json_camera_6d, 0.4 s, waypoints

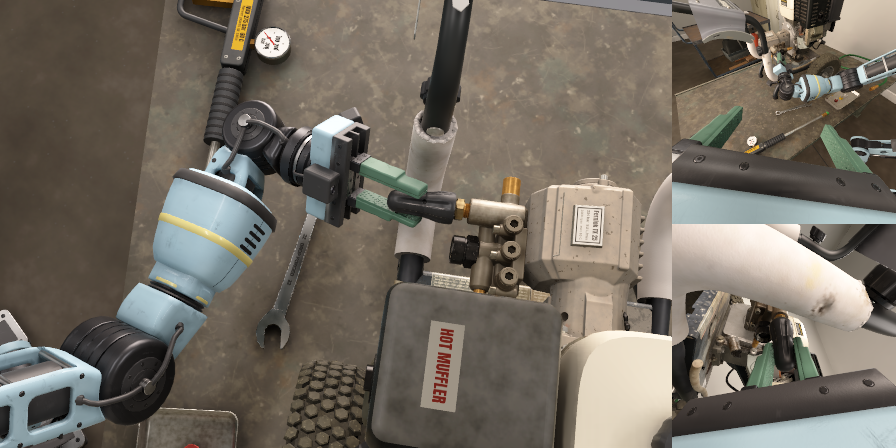R 81 -23 894, 83 38 -42, 9 -82 -56, 26. L -347 -361 816, 71 64 30, -67 74 2, 110. Camera 1134, -2 -32 -95
{"right": {"position": [0.081, -0.023, 0.894], "rotation": [0.557, -0.424, 0.714, 0.089, -0.824, -0.559], "gripper": 0.026}, "left": {"position": [-0.347, -0.361, 0.816], "rotation": [0.216, 0.215, -0.952, -0.672, 0.741, 0.016], "gripper": 0.110}}

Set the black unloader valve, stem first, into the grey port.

{"right": {"position": [0.085, -0.023, 0.892], "rotation": [0.573, -0.718, 0.394, 0.008, -0.476, -0.879], "gripper": 0.000}, "left": {"position": [-0.346, -0.360, 0.816], "rotation": [0.216, 0.215, -0.952, -0.672, 0.741, 0.015], "gripper": 0.110}}
